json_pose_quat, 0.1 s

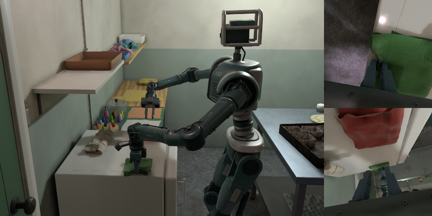R 486 -175 128, 0 77 -64, -100 0 0, 28. L 499 266 14, 0 -2 -100, 2 -100 2, 10. Base. Camera 291 1581 773, 6 -95 -32, -100 -7 0
{"right": {"position": [0.486, -0.175, 0.128], "rotation": [0.299, -0.642, 0.639, 0.301], "gripper": 0.028}, "left": {"position": [0.499, 0.266, 0.014], "rotation": [0.008, 1.000, 0.011, 0.000], "gripper": 0.010}, "base": [0.000, 0.000, 0.000]}

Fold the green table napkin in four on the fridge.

{"right": {"position": [0.487, -0.175, 0.128]}, "left": {"position": [0.498, 0.265, 0.010], "rotation": [0.003, 1.000, 0.011, 0.000], "gripper": 0.008}}
